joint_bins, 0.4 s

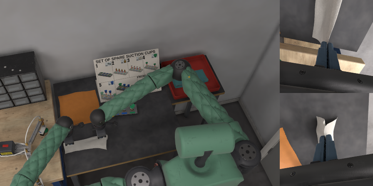R joints 94 -9 -104 99 -89 75 17, 503 352 970, 0 -1 -100, -100 0 0, 2. L joints 100 93 -112 129 81 -81 -53, 503 528 971, 0 0 -100, -100 0 0, 2. Torso joints 735. Base. Camera -329 409 2602, 54 -18 -82, -26 -96 4

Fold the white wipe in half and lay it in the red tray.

136 136 136 138 133 133 129 0 132 126 139 134 138 116 135 2 128 128 128 128
